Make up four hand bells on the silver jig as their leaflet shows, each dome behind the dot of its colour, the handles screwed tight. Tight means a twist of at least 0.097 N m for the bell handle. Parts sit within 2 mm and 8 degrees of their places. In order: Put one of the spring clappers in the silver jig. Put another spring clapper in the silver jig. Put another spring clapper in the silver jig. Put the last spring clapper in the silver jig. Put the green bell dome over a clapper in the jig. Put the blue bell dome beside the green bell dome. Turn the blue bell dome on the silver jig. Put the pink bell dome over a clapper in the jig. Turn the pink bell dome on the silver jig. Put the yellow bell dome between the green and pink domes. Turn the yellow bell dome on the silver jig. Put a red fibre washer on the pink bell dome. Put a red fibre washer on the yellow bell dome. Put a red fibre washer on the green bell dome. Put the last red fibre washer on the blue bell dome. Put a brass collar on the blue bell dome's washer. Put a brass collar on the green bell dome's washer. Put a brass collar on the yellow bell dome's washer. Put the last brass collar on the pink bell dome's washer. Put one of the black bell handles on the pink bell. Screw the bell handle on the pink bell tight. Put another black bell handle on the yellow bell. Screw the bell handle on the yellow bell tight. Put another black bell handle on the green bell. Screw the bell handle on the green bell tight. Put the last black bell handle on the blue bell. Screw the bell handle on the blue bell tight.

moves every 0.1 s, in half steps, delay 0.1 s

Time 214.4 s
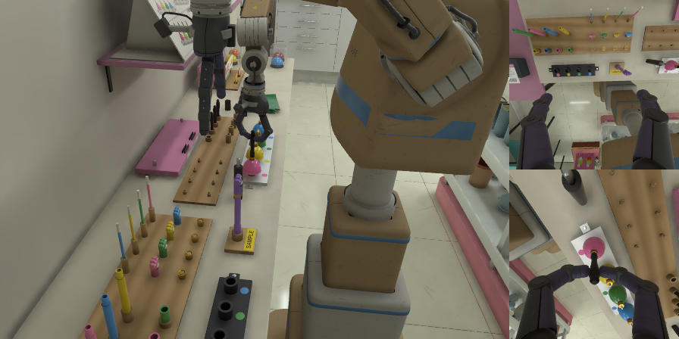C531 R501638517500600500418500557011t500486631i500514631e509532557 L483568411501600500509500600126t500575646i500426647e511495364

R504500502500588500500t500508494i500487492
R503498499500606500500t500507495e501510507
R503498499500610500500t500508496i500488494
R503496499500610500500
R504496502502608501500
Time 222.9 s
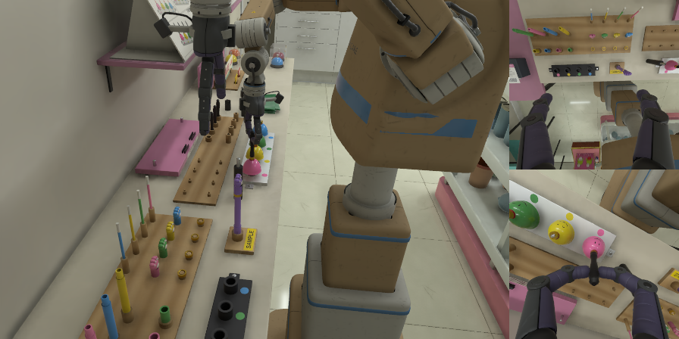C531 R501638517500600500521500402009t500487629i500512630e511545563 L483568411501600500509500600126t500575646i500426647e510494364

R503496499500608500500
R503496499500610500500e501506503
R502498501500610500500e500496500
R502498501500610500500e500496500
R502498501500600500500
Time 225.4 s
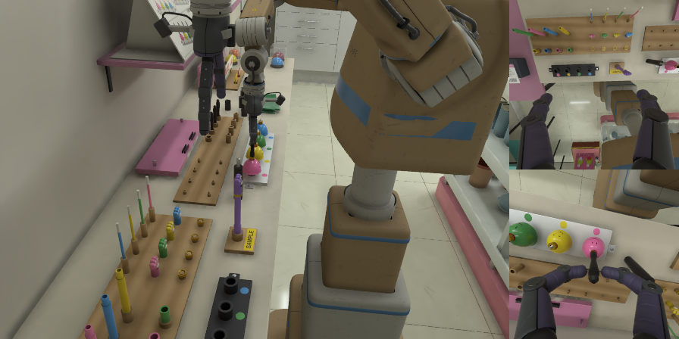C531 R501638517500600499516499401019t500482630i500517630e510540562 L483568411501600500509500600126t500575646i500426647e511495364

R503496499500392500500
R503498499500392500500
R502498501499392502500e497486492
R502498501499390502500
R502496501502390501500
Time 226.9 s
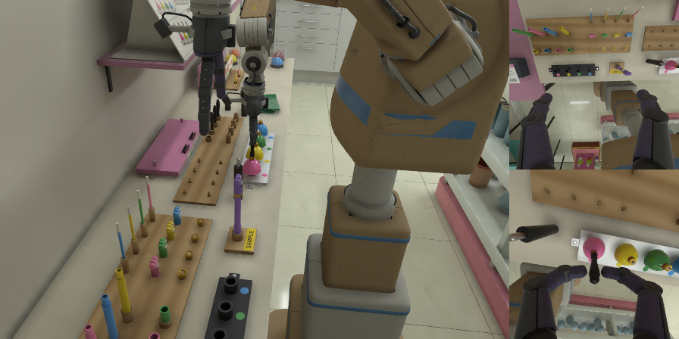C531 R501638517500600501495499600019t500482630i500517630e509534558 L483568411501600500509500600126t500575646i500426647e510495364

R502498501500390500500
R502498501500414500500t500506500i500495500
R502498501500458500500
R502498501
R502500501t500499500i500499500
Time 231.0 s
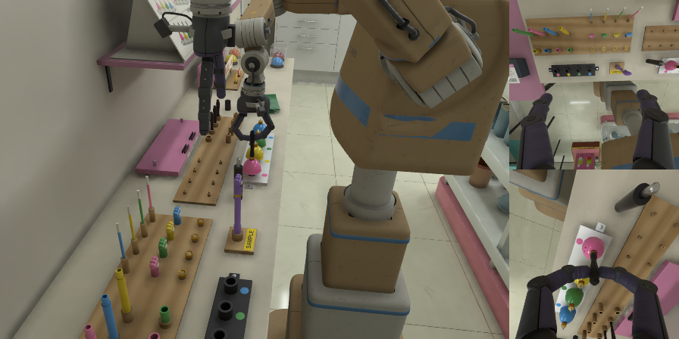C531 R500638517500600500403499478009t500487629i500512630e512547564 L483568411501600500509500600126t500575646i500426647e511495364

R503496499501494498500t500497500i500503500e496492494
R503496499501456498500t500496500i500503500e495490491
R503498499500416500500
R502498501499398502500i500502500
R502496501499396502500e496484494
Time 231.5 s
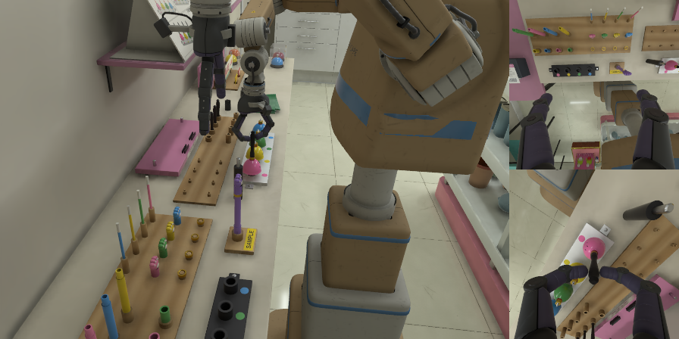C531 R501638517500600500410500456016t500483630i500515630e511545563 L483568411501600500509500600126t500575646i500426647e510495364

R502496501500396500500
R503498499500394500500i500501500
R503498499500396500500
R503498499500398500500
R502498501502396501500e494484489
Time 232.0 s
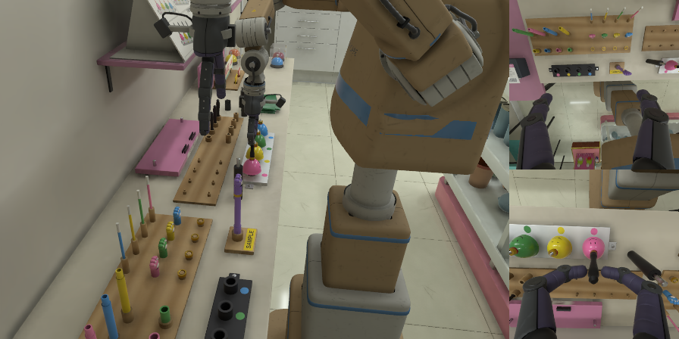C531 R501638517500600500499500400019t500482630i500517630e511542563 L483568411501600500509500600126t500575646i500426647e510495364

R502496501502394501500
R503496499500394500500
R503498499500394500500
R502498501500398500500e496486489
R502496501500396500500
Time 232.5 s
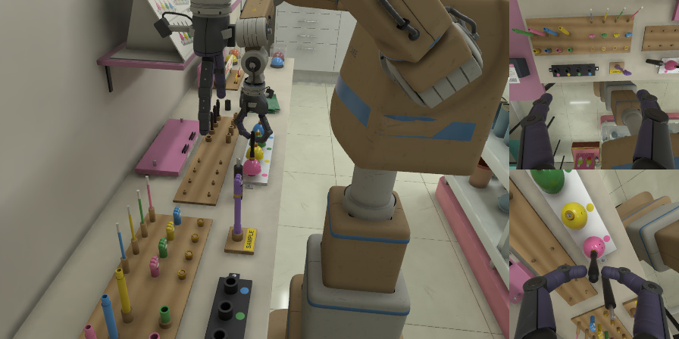C531 R501638517500600500578500437019t500482630i500517630e510539561 L484568411501600500509500600126t500575646i500426647e511495364

R503498499500396500500
R504498500500394500500
R502496501500396500500e498484495
R502498501500396500500
R503498499500396500500e499498502
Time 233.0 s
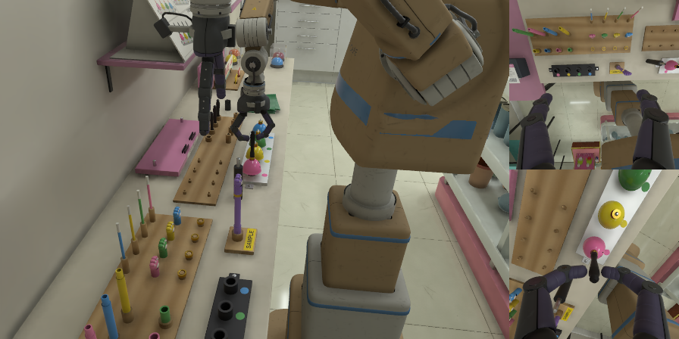C531 R501638517500600500591500541019t500482630i500517630e509535559 L483568411501600500509500600126t500575646i500426647e510495364

R503496499500396500500
R502498501500396500500
R502498501500394500500e500502500
R502496501500396500500
R503498499500394500500
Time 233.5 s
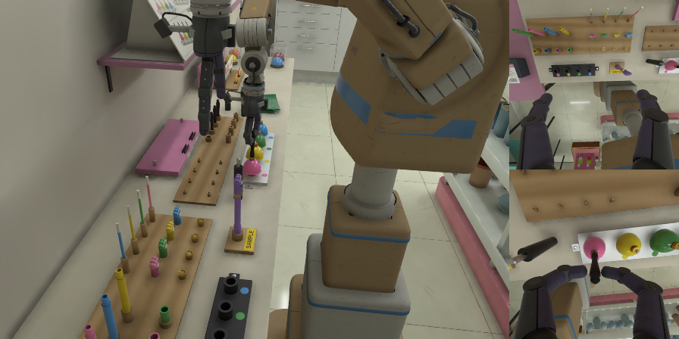C531 R501638517500600500525500597019t500482630i500517630e509534558 L483568411501600500509500600126t500575646i500426647e510495364

R503498499500394500500e499500497
R504498502500394500500e502508510
R504498502498396499500
R502498501500404500500t500505500i500495500
R500498500500440500500
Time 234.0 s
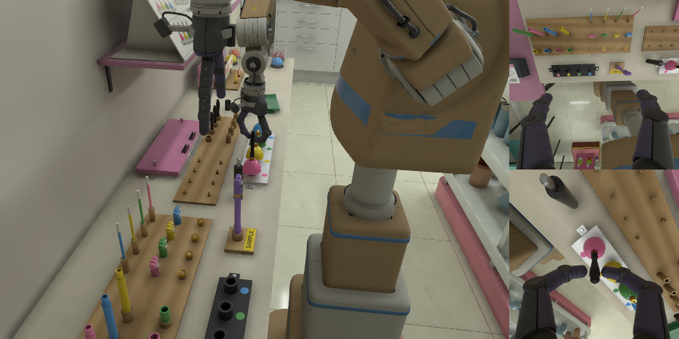C531 R501638517500600500431500573019t500482630i500517630e509534558 L483568411501600500509500600126t500575646i500426647e510494364

Ri500495500
Rt500498500i500499500
Rt500504497i500491495
Rt500510493i500483489
R503500499500508500500t500515491i500478485
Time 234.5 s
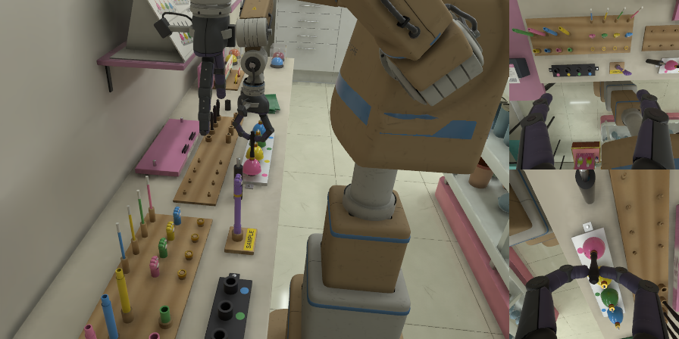C531 R500638517500600500410500543012t500485630i500514631e509533558 L483568411501600500509500600126t500575646i500426647e510495364

R503500499500546500500t500513492i500480487
R504498502500586500500t500514492i500479486
R504498502500604500500
R503498499500608500500
R503498499500608500500i500478486
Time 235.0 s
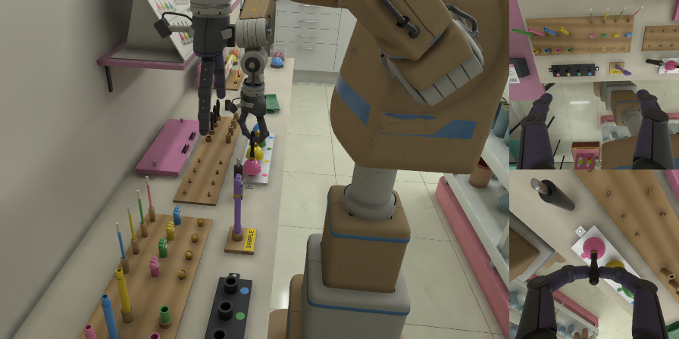C531 R501639518501600500445500584008t500488629i500512629e509536559 L483568411501600500509500600126t500575646i500426647e510494364

R504498500502610501500
R504498500502610501500e500510504
R503498499500610500500
R503498499500606500500
R503498499499606502500
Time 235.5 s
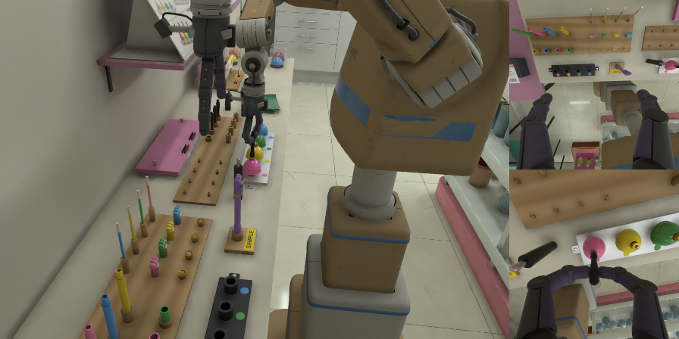C531 R501639518501600500545500590008t500488629i500512630e510540561 L484568411501600500509500600126t500575646i500426647e511495364

R502498501500608500500
R503498499500606500500e500506500
R503498499500606500500
R503498499500610500500
R503498499500608500500
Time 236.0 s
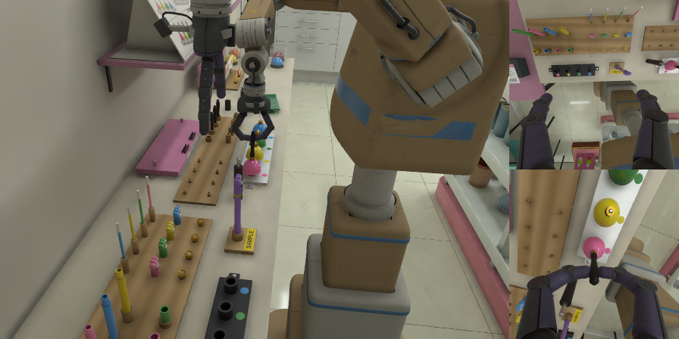C531 R501639517500600500600500509008t500488629i500512630e511543563 L483568411501600500509500600126t500575646i500426647e511495364

R503498499500608500500
R501498498500608500500e498498495
R502498501500608500500e496488494
R502498501500608500500
R503498499500608500500
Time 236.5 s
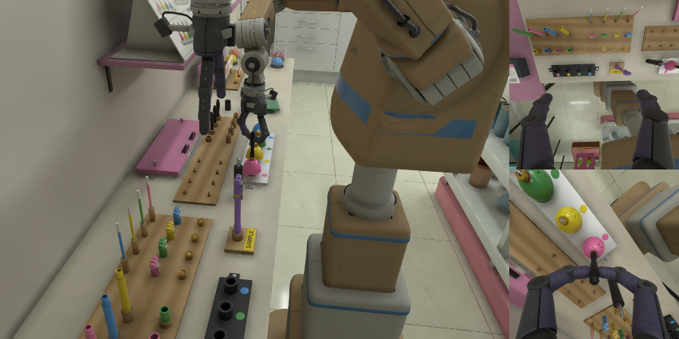C531 R501639517500600500559500419008t500488629i500512630e511544563 L483568411501600500509500600126t500575646i500426647e510495364

R500498500500608500500e498496495
R502498501500608500500
R502498501500608500500
R503498499500606500500e497496497
R502498501500608500500e496490494
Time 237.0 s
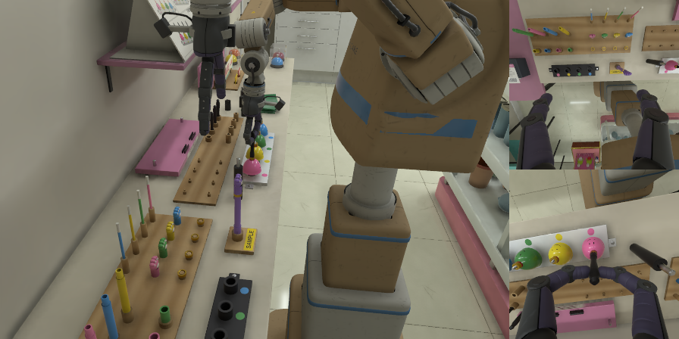C531 R501639517500600500460500408008t500488629i500512630e511546564 L483568411501600500509500600126t500575646i500426647e510494364

R502498501500610500500
R502498501500608500500
R504498502500602500500e501506503
R504498502500564500500
hold
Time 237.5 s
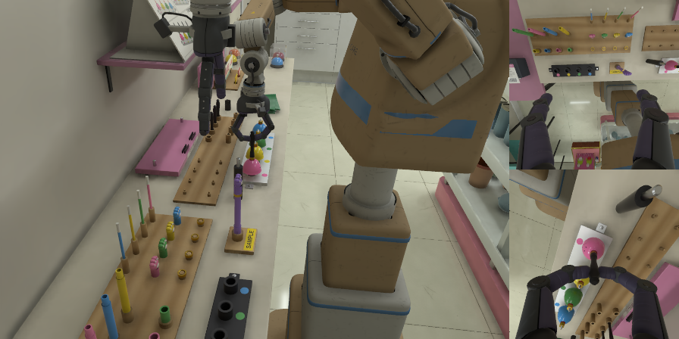C531 R500639517500600500403500475008t500488629i500512630e511546563 L483568411501600500509500600126t500575646i500426647e510495364

R502498501500504500500
hold
Rt500510494i500483490
Rt500504498i500493497
R503496499t500499500i500501500
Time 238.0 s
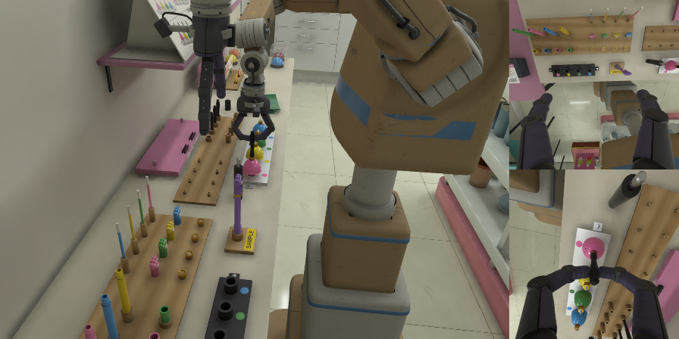C531 R500639517500600500400500494008t500488629i500512630e511546564 L484568411501600500509500600126t500575646i500426647e511495364

Rt500497500i500503500
Rt500495500i500505500
Rt500493501i500507500
hold
Rt500498500i500503500
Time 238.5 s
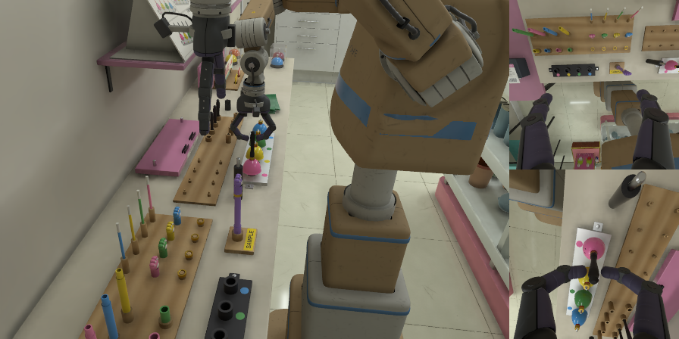C531 R501639517500600500400500494021t500481630i500518630e511546563 L483568411501600500509500600126t500575646i500426647e511495364

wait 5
R504496502
R504494502
R502482501
R503468499500498500500e498470499
R503454499502488501500e495452496
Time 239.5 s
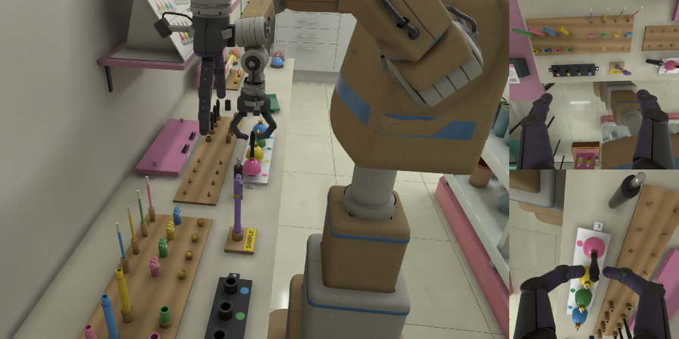C531 R501637517500600500400500494024t500480629i500520630e511545564 L483568411501600500509500600126t500575646i500426647e511495364

R502446501503474503500t500499500e498444495
R499452513505450502500e503440499
R491466526507428503500e507452503
R483480549507418503500t500500501e518472523
R477488566507416503500e528484541
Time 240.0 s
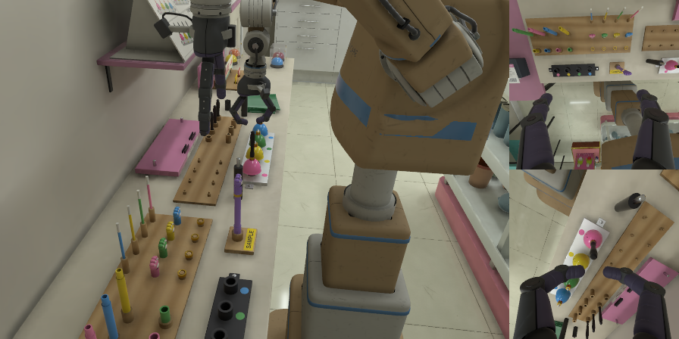C531 R499626520497600503409498458025t500479629i500520630e512530564 L484568410501600500509500600126t500575646i500426647e511495364

R473496576509412504500
R474498574511412505500
R475496572514412504500
R476498570516410503500
R473498571517410501500
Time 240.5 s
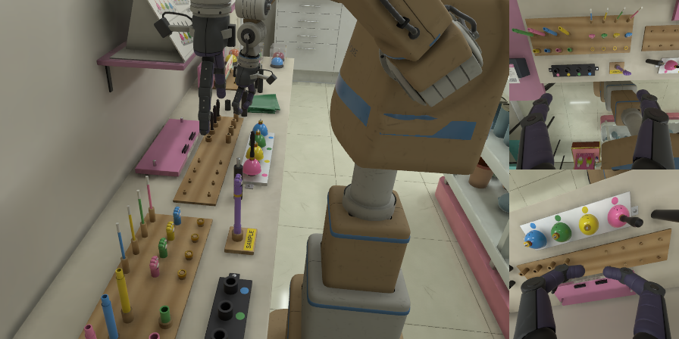C531 R492625540490599506469502405024t500479630i500520630e521528576 L484568411501600500509500600126t500575646i500426647e511495364

R473496571517410501500
R476496570520412500500
R476498570522412501500e527514527
R476498570522412499500e529516528
R475496572522412499500e528520525
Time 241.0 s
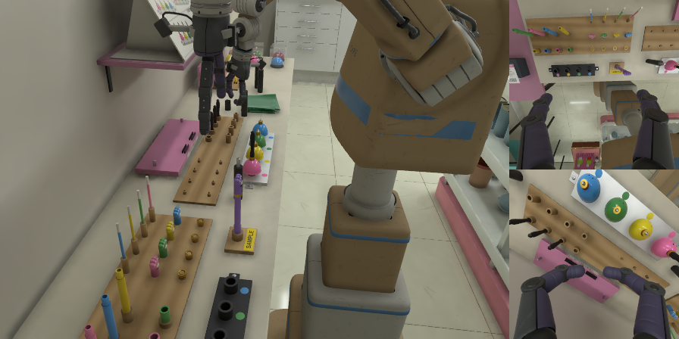C531 R484625560483598510550518415024t500479630i500520630e530529585 L484568411501600500509500600126t500575646i500426647e511495364

R474496569525412498500e521518518
R475498568526414496500
R472502569528414495500e515512511
R473506562528416497500e509518508
R474520545528416495500e499522502
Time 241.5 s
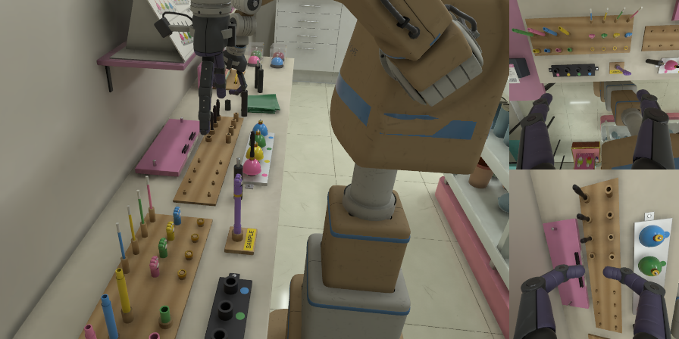C531 R476625578477596514593526476024t500479630i500520630e536533590 L484568411501600500509500600126t500575646i500426647e510495364

R473532525529418493500
R472546509531418494500
R471558502531418494500e473538482 Le498502505
R471560501531422494500e474546480
R475554498527434494500e478544481
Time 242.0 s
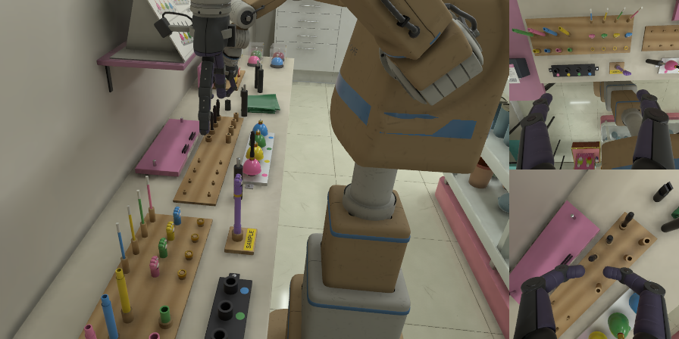C531 R468634588470593519582515555024t500479630i500520630e533540588 L483568411501600500509500600126t500575646i500426647e510495364

R485536495517458496500
R496520494509480500500
R501506494
hold
hold
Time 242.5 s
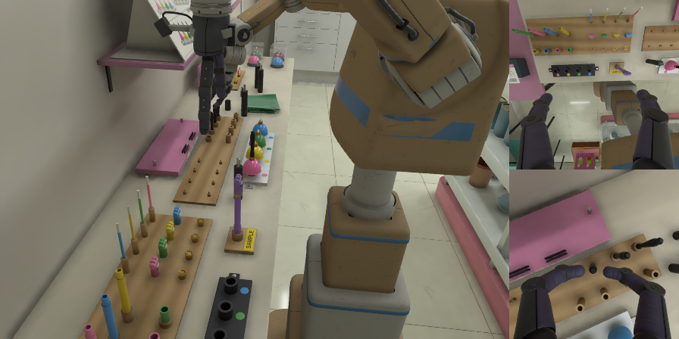C531 R463646588466592521552500585024t500479630i500520630e529546585 L484568411501600500509500600126t500575646i500426647e511495364

hold
R503498499
hold
R503502499
R503512497500498500500
R503522497
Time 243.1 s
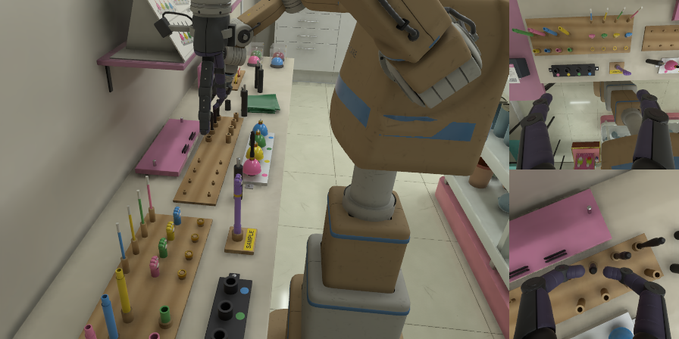C531 R463647588465591521552500585024t500479630i500520630e529547585 L484568411501600500509500600126t500575646i500426647e511495364

R501528498
R501526498
R503518499
R503508497t500505500i500495501
R502502496
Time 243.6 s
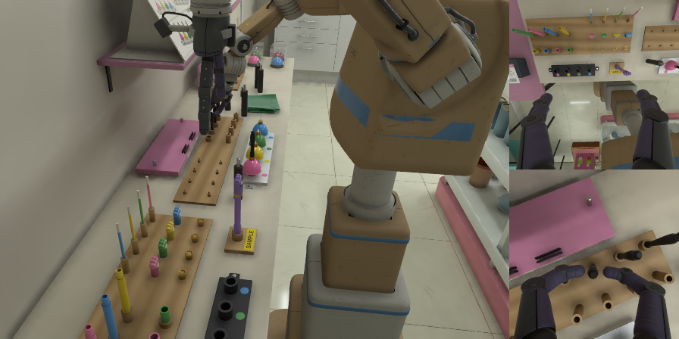C531 R463654588465592521551500586024t500479630i500520630e528551583 L483568411501600500509500600126t500575646i500426647e511495364

Ri500495500
Rt500503500i500494500
Rt500503500i500494500
Rt500503500i500495500
Rt500500499i500497498
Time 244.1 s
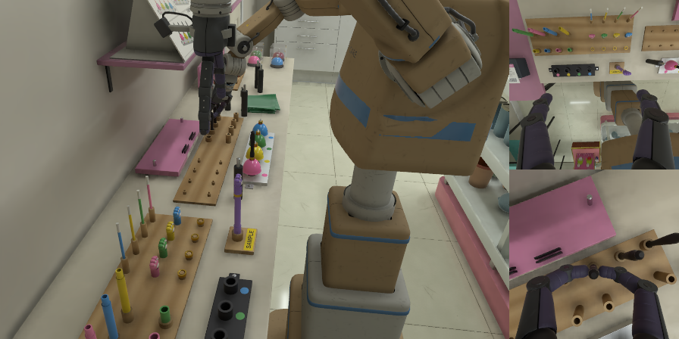C531 R463655588465591521551500586012t500485631i500513631e527552583 L484568411501600500509500600126t500575646i500426647e511495364

Rt500504496i500492494
Rt500507494i500487491
Rt500508495
Rt500508496i500487493
R503494497
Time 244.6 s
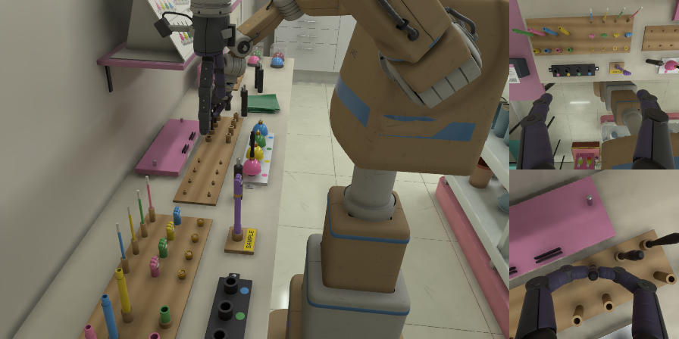C531 R463655588465591521551500586009t500486629i500511629e527552583 L484568411501600500509500600126t500575646i500426647e511495364

hold
R502496496
hold
hold
R503484497
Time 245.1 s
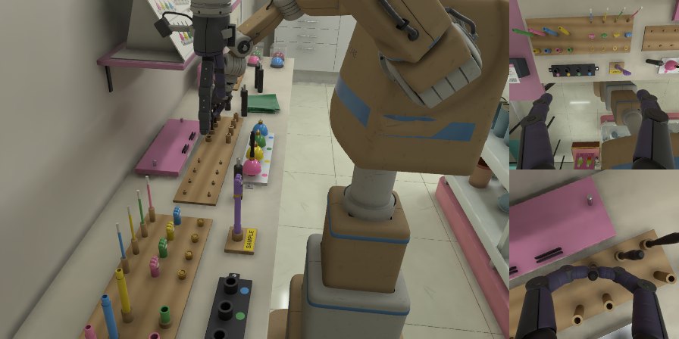C531 R463654588465591521551500586009t500486629i500511630e527552583 L484568411501600500509500600126t500575646i500426647e511495364

R503470497
R503458499
R504456495500502500500
R516460479500506500500
R532466462501510498500
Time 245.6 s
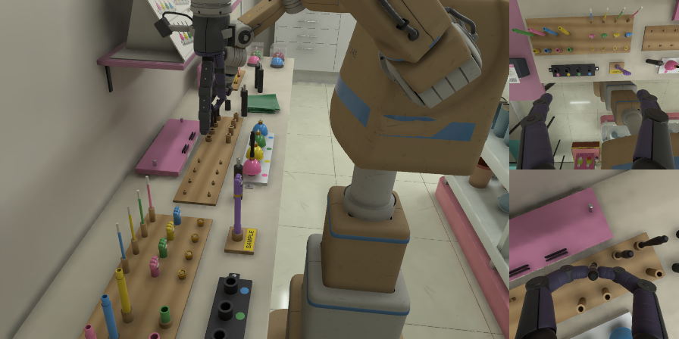C531 R464646587465591521552500585008t500486629i500511630e529547585 L484568411501600500509500600126t500575646i500426647e511495364

R547474442501510498500
R558480427500510500500
R563484421500510500500
R564484419501510498500
R564486419501512498500
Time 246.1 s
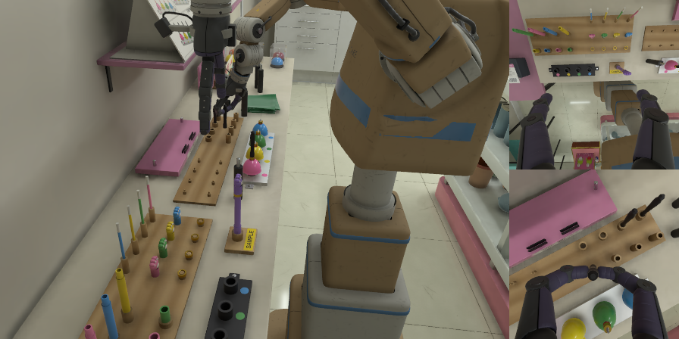C531 R478640569467591524560501580008t500486629i500511630e530544586 L484568411501600500509500600126t500575646i500426647e511495364

R563486421501512498500
R563486421501510498500e443492442
R563486421501510498500e430478421
R556486426501510498500e428470405
R549484438501508498500e443470407
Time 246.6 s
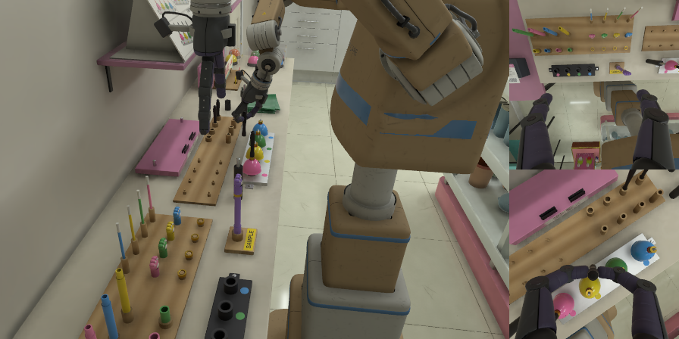C531 R495637548469591527567501574008t500486629i500511630e518542574 L483568411501600500509500600126t500575646i500426647e510495364

R536480457501508498500e458466421
R527480475503508499500e473468438
R515490487e485476459
R506500496501502498500e495488482
Re499496497
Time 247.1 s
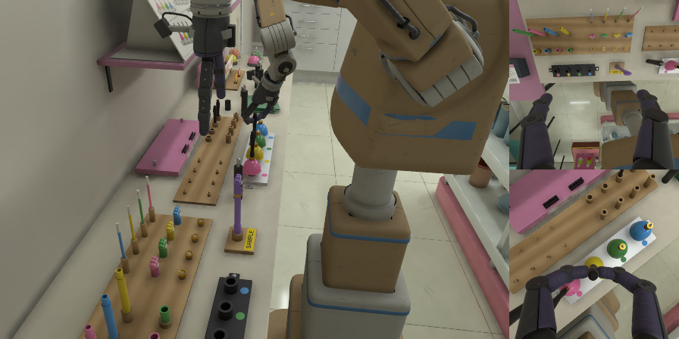C531 R501634540471591529571500570008t500486629i500511630e507534554 L484568410501600500509500600126t500575646i500426647e510495364

hold
hold
R503500499
hold
R505500498
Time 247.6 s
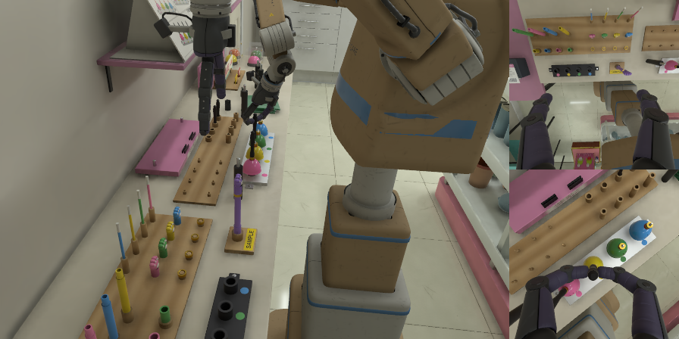C531 R501634540472591530571500570008t500486629i500511630e507533554 L483568411501600500509500600126t500575646i500426647e510494364

R509504495
R508512497
R504514500
R502512501
R503510499
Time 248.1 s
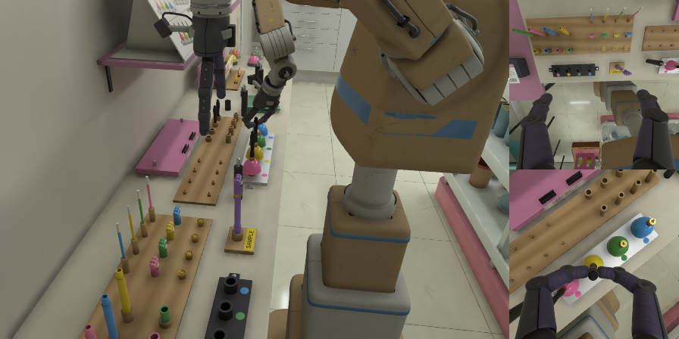C531 R502637539472591530571499570008t500486629i500511630e506536552 L483568411501600500509500600126t500575646i500426647e510494364

hold
hold
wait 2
Rt500504498i500493497
R502498501t500500501i500499500
Rt500498500i500502500
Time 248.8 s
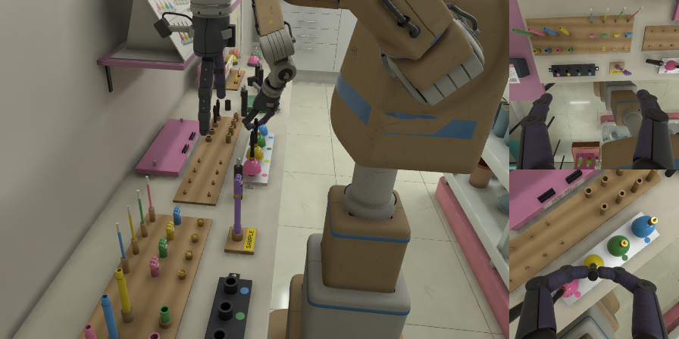C531 R502638539472591530571499570009t500486629i500511629e506537552 L483568411501600500509500600126t500575646i500426647e510494364

R503498499498496499500t500499500i500501500
R503498499496476494500t500498500i500502500
R503498499494452489500t500497500i500502500e533502578
R504498500491436485500i500502500e557512613
R504498502490428483500t500499500i500503500e577520623
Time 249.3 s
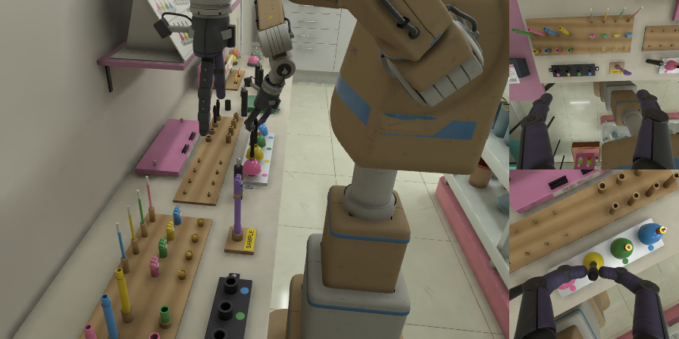C531 R502638539472594520552498585015t500482629i500514630e510537561 L483568410501600500509500600126t500575646i500426647e510495364

R501496503491424481500t500501500
R501496503493424482500t500501501i500502501
R501494498497424481500
R500496496503424479500i500501501
R501496498507424479500
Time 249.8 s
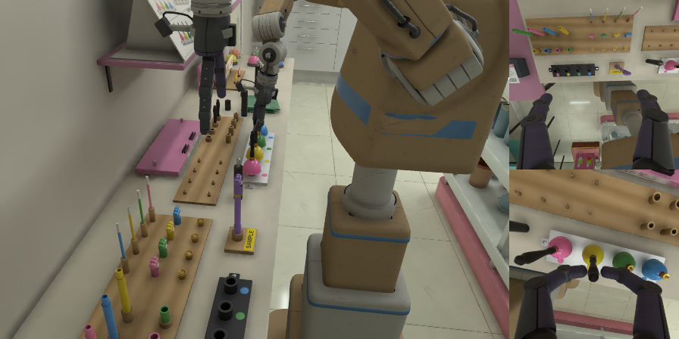C531 R503638539484599499483498599018t500482630i500517630e526539582 L484568411501600500509500600126t500575646i500426647e511495364

R501496498508428482500
R503496499505438483500
R503496499504450486500t500505500i500495500
R503498499503472493500
Rt500505500i500495500
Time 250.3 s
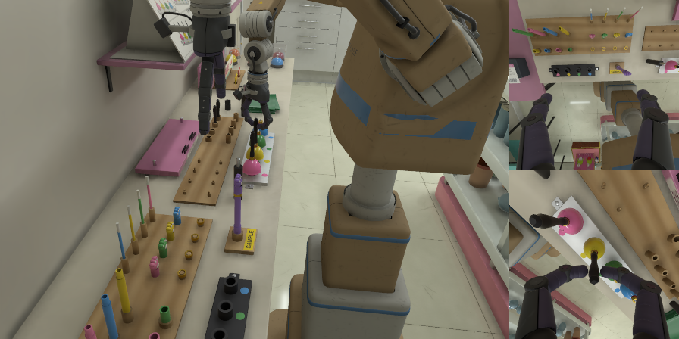C531 R503638539500600499432501573014t500485630i500515631e522536579 L483568411501600500509500600126t500575646i500426647e510495364

R502498501t500499500i500499500
R502498501499508502500t500502498i500494497
R503500499499546502500t500505496i500489493e500500500
R503500499500588500500t500508495i500486492
R501498498500606500500i500488493
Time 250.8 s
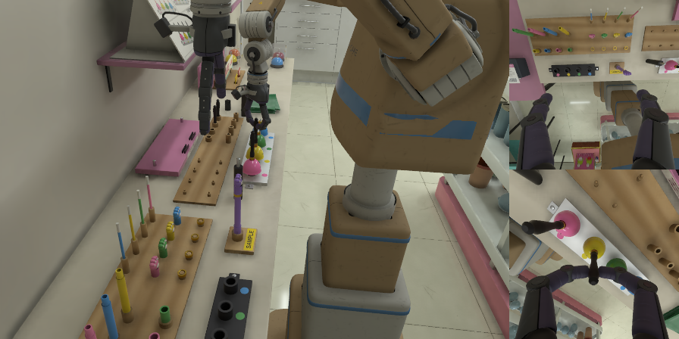C531 R503638539500600500450501587009t500486629i500512630e522536578 L484568411501600500509500600126t500575646i500426647e510495364

R503496499500610500500t500508496i500487493
R503496499500608500500
R503498499500610500500e499508502
R503498499500610500500
R503496499500610500500
